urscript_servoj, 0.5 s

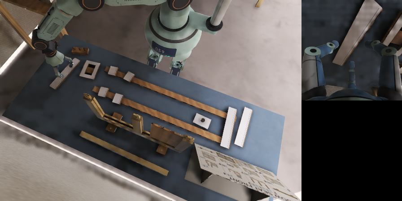R joints 52 70 58 7 48 -139, 377 -517 59, 0 1 -100, 13 99 1, 74, tips 0 -45 147, 39 23 147, -38 22 147. Torso joints 301. Base. Camera 742 167 1026, -36 -12 -92, -38 92 3
servoj([0.9089, 1.2270, 1.0184, 0.1263, 0.8429, -2.4268])
rq_move(123)
set_thumb([0.000, -0.045, 0.147])
set_index([0.039, 0.023, 0.147])
set_middle([-0.038, 0.022, 0.147])
set_torso([0.301])
set_base([0.000, 0.000, 0.0000])

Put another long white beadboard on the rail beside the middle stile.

servoj([0.9000, 1.3177, 0.9626, 0.1429, 0.8150, -2.4327])
set_index([0.039, 0.022, 0.147])
set_middle([-0.038, 0.022, 0.146])
